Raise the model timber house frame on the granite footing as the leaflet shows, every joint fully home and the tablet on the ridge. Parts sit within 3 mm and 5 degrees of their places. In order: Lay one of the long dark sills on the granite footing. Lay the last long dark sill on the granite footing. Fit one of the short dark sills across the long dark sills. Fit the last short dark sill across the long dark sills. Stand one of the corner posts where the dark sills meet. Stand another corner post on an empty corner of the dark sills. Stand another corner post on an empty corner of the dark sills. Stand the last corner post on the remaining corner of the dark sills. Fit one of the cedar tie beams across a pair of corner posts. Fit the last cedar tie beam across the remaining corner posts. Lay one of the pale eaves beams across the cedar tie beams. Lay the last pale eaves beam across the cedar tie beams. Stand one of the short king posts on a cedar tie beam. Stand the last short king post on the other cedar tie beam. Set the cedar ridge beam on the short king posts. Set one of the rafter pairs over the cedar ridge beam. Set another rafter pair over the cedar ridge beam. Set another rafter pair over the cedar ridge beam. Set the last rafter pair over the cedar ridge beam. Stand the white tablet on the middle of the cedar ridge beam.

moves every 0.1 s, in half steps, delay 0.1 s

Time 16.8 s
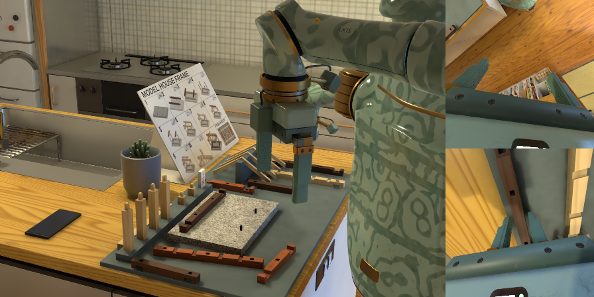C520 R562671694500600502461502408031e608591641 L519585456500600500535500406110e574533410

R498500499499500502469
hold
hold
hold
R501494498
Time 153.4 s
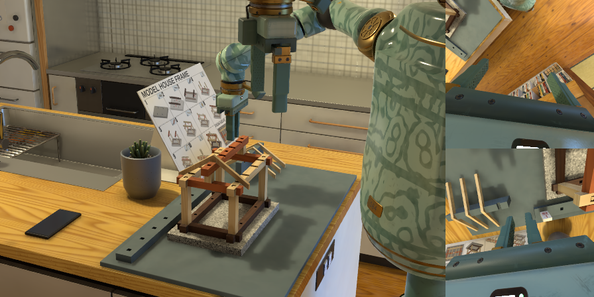C520 R507638659501600500460500408021e571550662 L515559478500600500521500402110e566506428

R523534597
R520536588
R517540565
R508544537
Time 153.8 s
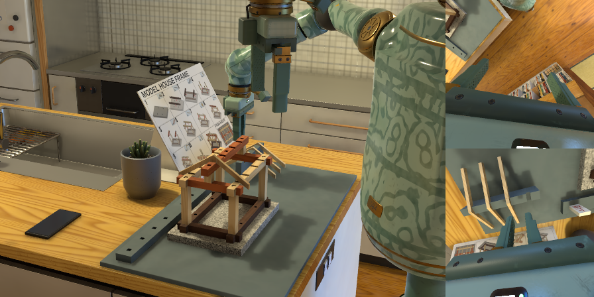C520 R511646679500600500460500409021e571551662 L515559478500600500521500402110e566506428

R504536514
R501518503
hold
hold
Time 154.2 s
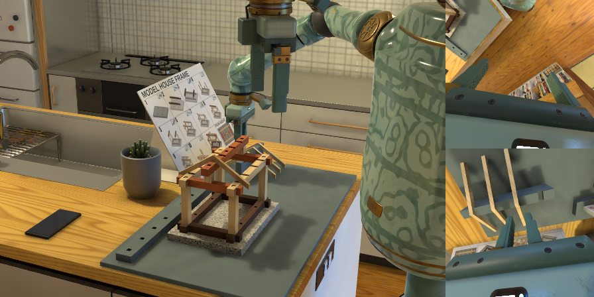C520 R512652682500600500460500408021e569555662 L515559478500600500521500402110e566506428

R501510498
R500520500
R500532500
R497540501
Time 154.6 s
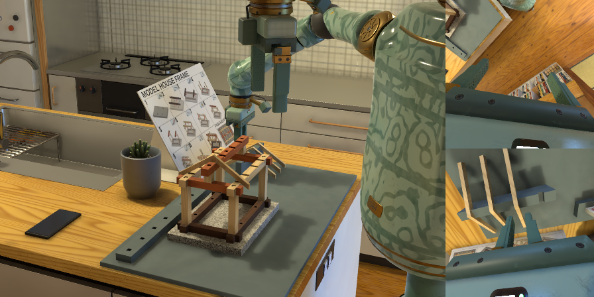C520 R512655682500600500460500408021e568556662 L515559478500600500521500402110e566506428

R500544500
R500540500
R500526500
hold
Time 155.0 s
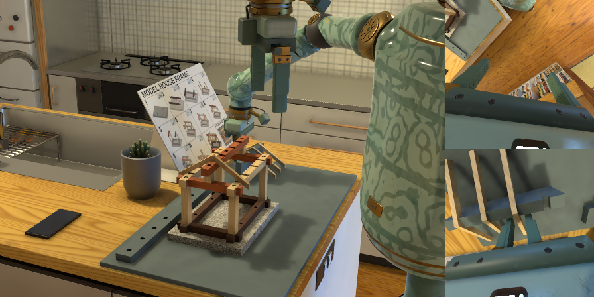C520 R512664682500600500460500409021e565562661 L515559478500600500521500402110e566506428

hold
hold
R502498501500498500479
hold
R500500500
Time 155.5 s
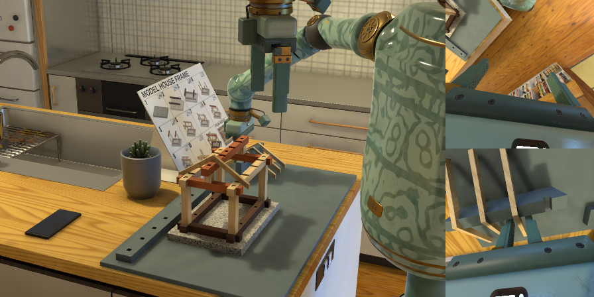C520 R512664682500600500460500408009e565563660 L515559478500600500521500402110e566506428

hold
R501486498
R501462496
R498440482
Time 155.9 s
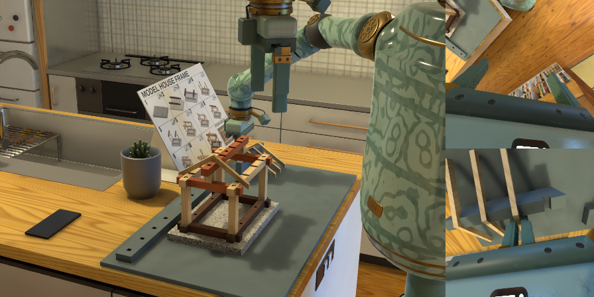C520 R512662682500600500460500408007e565562660 L515559478500600500521500402110e566506428

R493428459
R488426437
R487430423
R484432414
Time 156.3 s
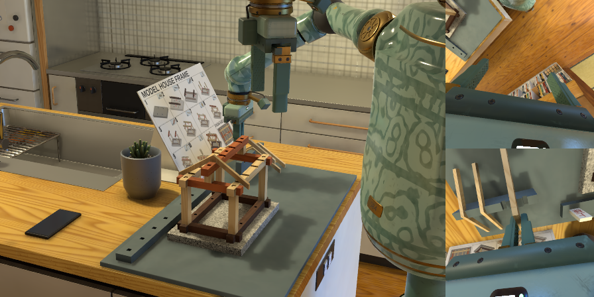C520 R510648672499600501461501408007e570553662 L515559478500600500521500402110e566506428

R482432411
R482432413499502497500
R482432411
R482434411
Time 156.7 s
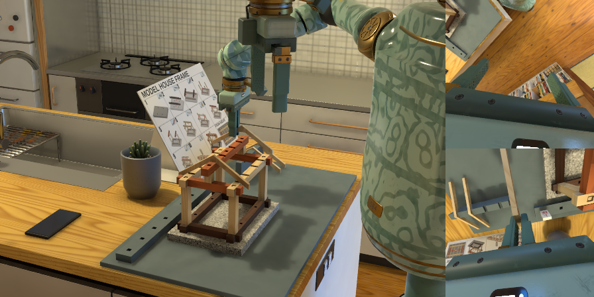C520 R506633654500600501460501408007e572547662 L515559478500600500521500402110e566506428

R481434411
R480444406
R477464401
R476482394
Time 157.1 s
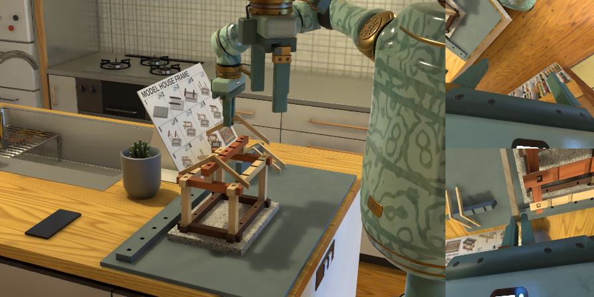C520 R502620635500600501459501409007e570549662 L515559478500600500521500402110e566506428

R474496391
R475504390e431574467
R475506390e429564460
R477506397
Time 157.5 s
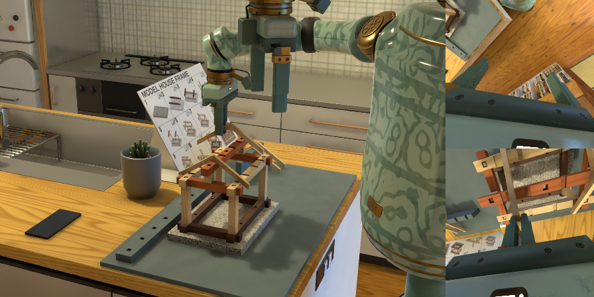C520 R497620613501600500459500409007e557564657 L515559478500600500521500402110e566506428

R481512409
R485524433
R492536461
R499534485
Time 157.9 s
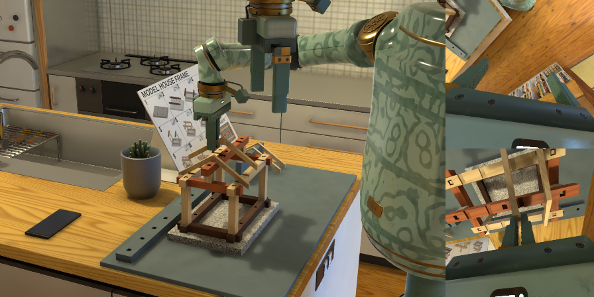C520 R493623596501600500459501409007e544574648 L515559478500600500521500402110e566506428

R501518496
hold
hold
hold
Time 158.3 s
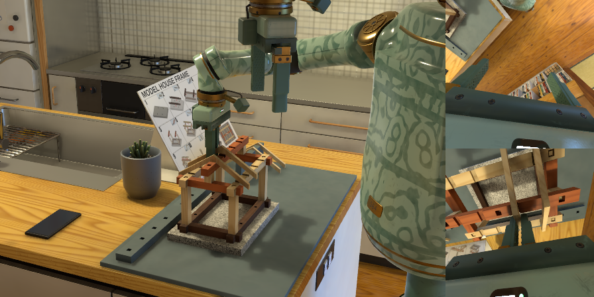C520 R493627595501600500459500409007e544576647 L515559478500600500521500402110e566506428

R499504502
R499508502
R500510500
R500508500
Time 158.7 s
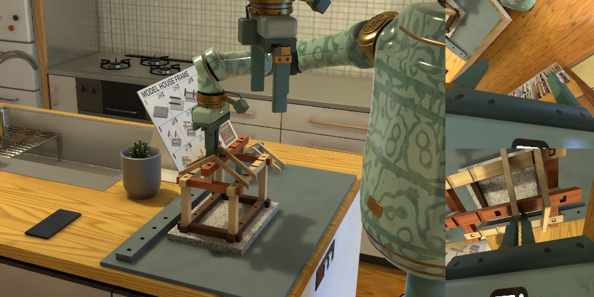C520 R493628595501600500459500409007e544577647 L515559478500600500521500402110e566506428

R500508500
R500508500
hold
R502502501
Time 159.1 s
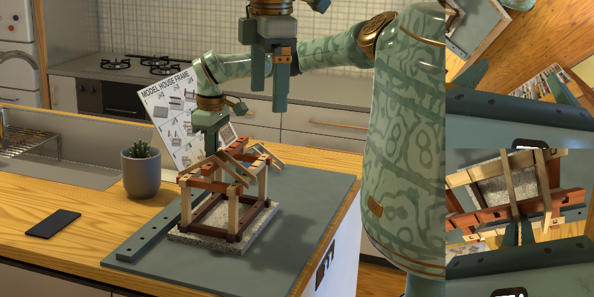C520 R493630595501600499459500409007e544578646 L515559478500600500521500402110e566506428

hold
R500502500
hold
hold
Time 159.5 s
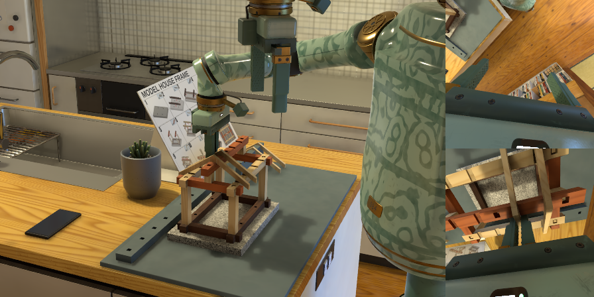C520 R493630595501600500459500409007e544578647 L515559478500600500521500402110e566506428

R502500501500500500514
hold
hold
hold
R500494500
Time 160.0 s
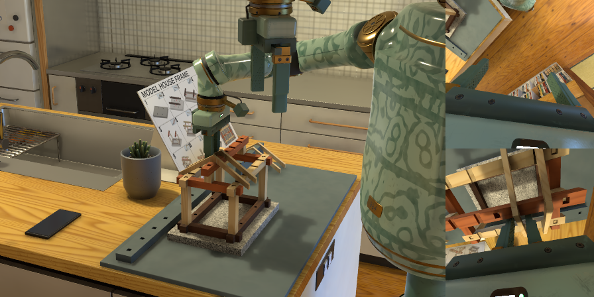C520 R493630595501600500459500409021e544578647 L515559478500600500521500402110e566506428

R500476500
R499454496
R495438483
R487434470
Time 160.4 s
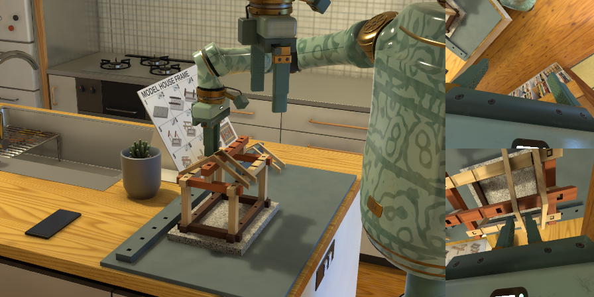C520 R493623594500600500459500409021e543576647 L515559478500600500521500402110e566506428

R483448458
R480470453
R485498465
R492518480
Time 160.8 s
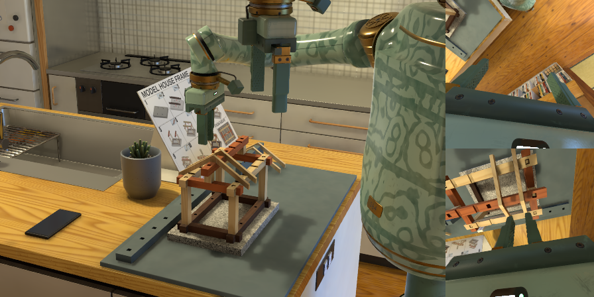C520 R489615586501600500459500409021e536573642 L515559478500600500521500402110e566506428

R498518493
hold
hold
hold
R502510501499500502500
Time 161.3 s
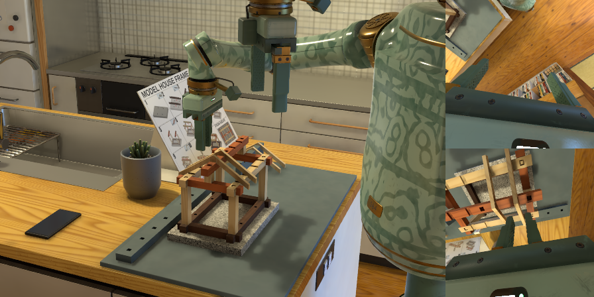C520 R488617584501600500459500409021e534575639 L515559478500600500521500402110e566506428

R504522501
R504532501e509524499
R502538501
R502544501
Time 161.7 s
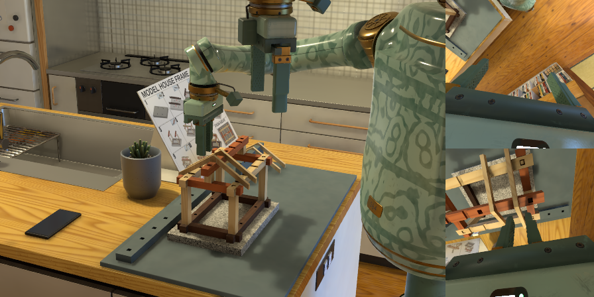C520 R489621584500600499459499409021e535577640 L515559478500600500521500402110e566506428

R500540500
R501526498
hold
hold
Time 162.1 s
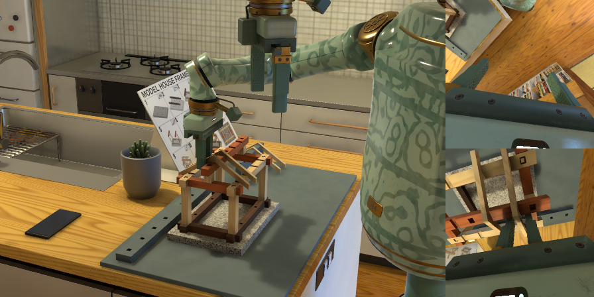C520 R489629584500600499459500409021e537581639 L515559478500600500521500402110e566506428

hold
R501498503500500500479
hold
R500500500
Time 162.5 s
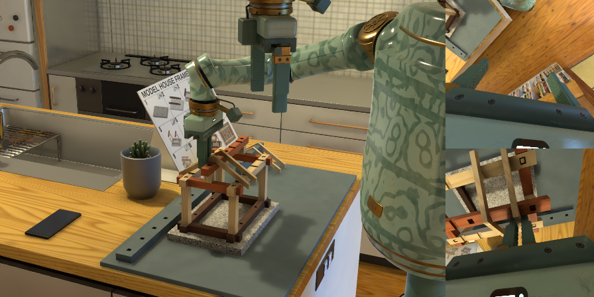C520 R489629584500600499459500409008e537581639 L515559478500600500521500402110e566506428

hold
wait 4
R502500501
R502502501
R500504500
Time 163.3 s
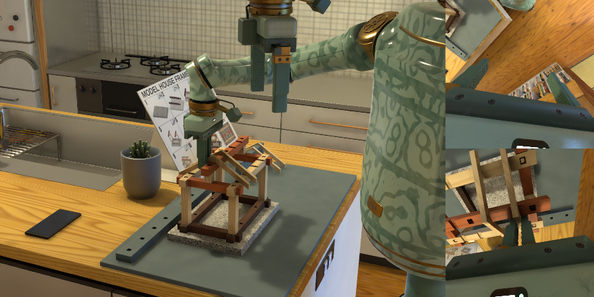C520 R489630584500600499459500409007e537582639 L515559478500600500521500402110e566506428

R500504500
hold
hold
hold
hold
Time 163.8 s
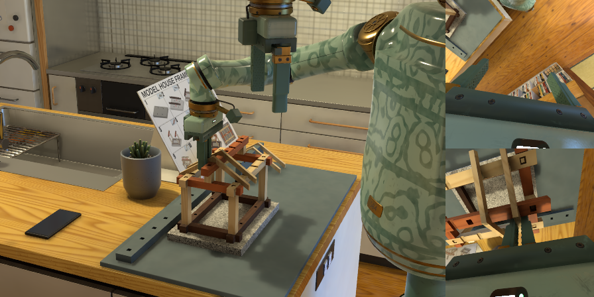C520 R489630584500600499459499409007e537582639 L515559478500600500521500402110e566506428

R500500500502500501514
hold
hold
hold
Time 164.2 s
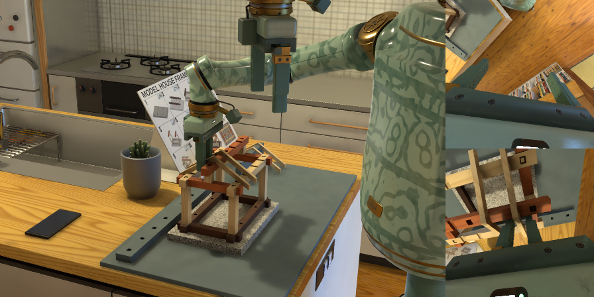C520 R489630584500600500459500409021e537582639 L515559478500600500521500402110e566506428

R503486499
R502462501
R504444508
R506438519
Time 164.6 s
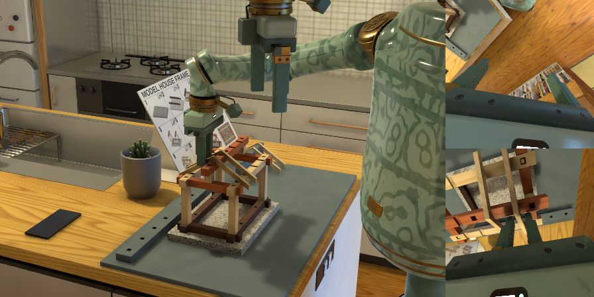C520 R489625585500600500459500409021e536580639 L515559478500600500521500402110e566506428

R513454543
R519480568
R526502588
R527516598
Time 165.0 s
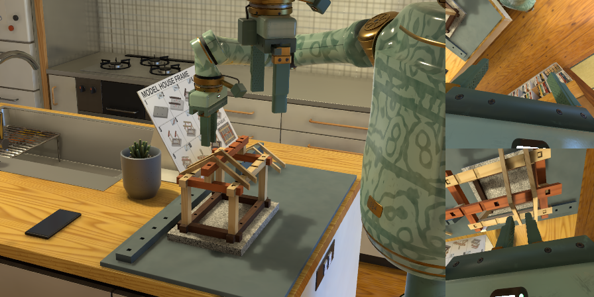C520 R491618595500600500459500409021e540573646 L515559478500600500521500402110e566506428

R528522601
R526526600
R526528600
R528530601
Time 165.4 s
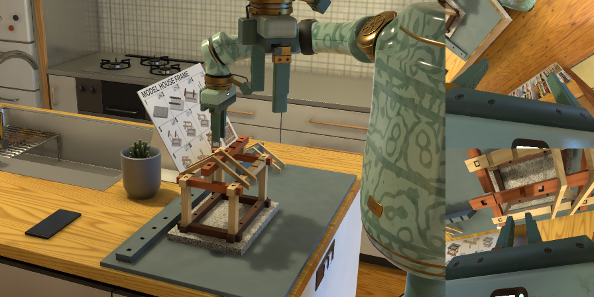C520 R497623616500600500459500409021e556565656 L515559478500600500521500402110e566506428

R528530601
R528528601
R526528600
R528528603
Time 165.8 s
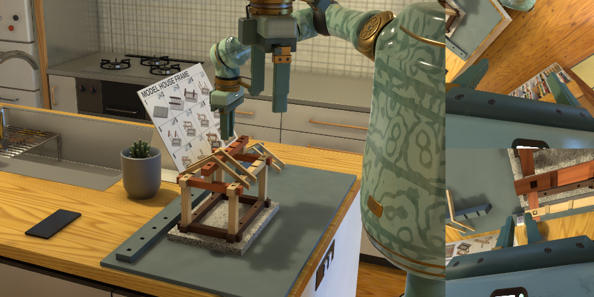C520 R503630638500600500460500409021e567553661 L515559478500600500521500402110e566506428

R528528601
R526528600500500500500
R526530602
R526528600
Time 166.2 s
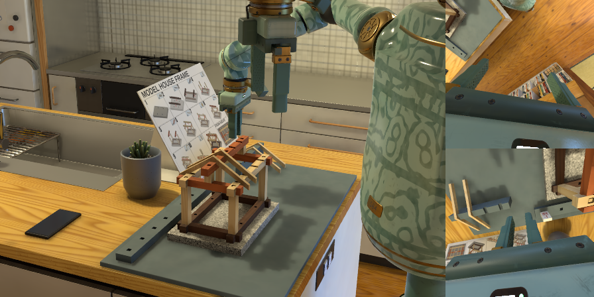C520 R508635656500600500460500409021e572546662 L515559478500600500521500402110e566506428

R528528601
R528528601
R524530595
R523532586
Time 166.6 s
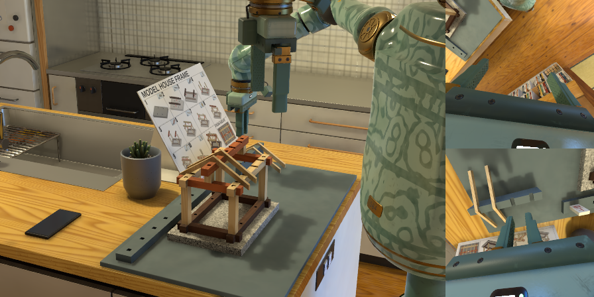C520 R513642678500600500460500409021e573547662 L515559478500600500521500402110e566506428

R515536565
R509542535
R504536514
R501518503
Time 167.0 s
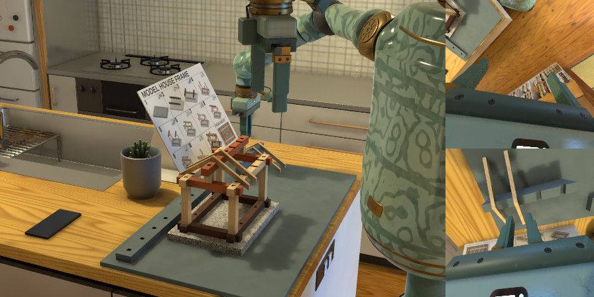C520 R517651692500600500460500408021e570554662 L515559478500600500521500402110e566506428

hold
hold
hold
R498510499
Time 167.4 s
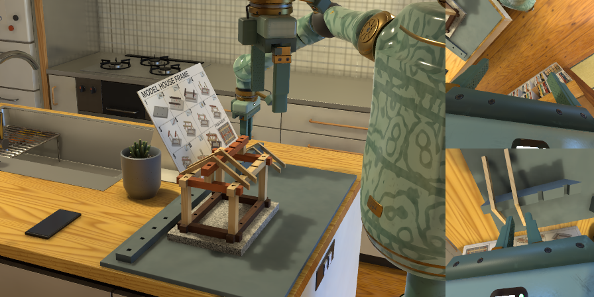C520 R517652692500600501460501409021e569555662 L515559478500600500521500402110e566506428

R498522499
R500534500499498502500
R499540502
R500544500500500500500
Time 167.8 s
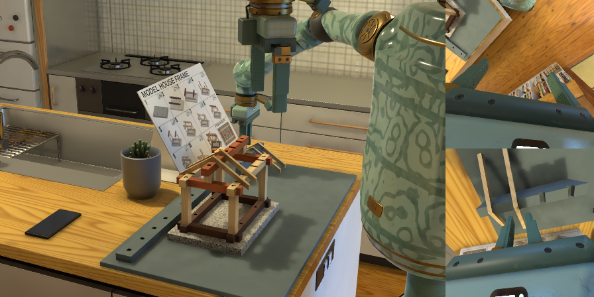C520 R517657692499600500460500408021e568558661 L515559478500600500521500402110e566506428

R500542500
R500526500
hold
hold
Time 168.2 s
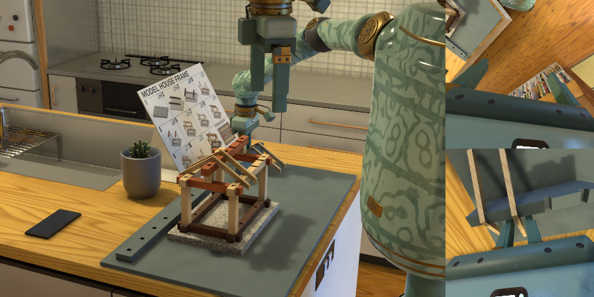C520 R517664693500600500460500408021e565564660 L515559478500600500521500402110e566506428

hold
R500498500500500500479
hold
hold
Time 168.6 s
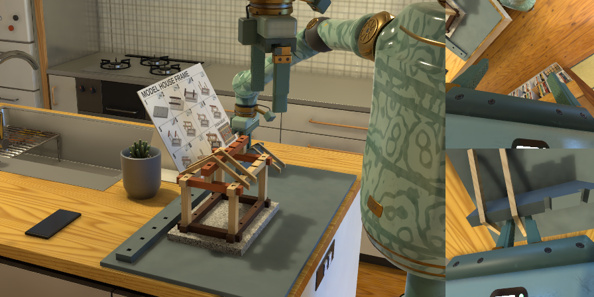C520 R517664693500600500460500408007e565564660 L515559478500600500521500402110e566506428

hold
R501486498
R501464498
R499444485
R496434463
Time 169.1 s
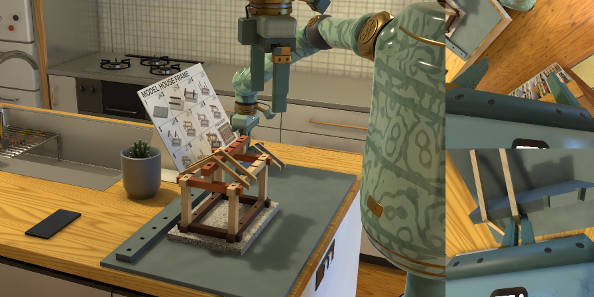C520 R517661693500600501460500408007e566562661 L515559478500600500521500402110e566506428

R491436440
R487440421
R484446412
R483448409
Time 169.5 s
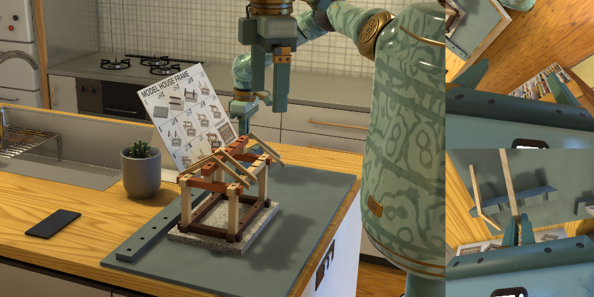C520 R514648681499600501460501408007e571550662 L515559478500600500521500402110e566506428

R482448407
R484446407
R484446407
R482448407
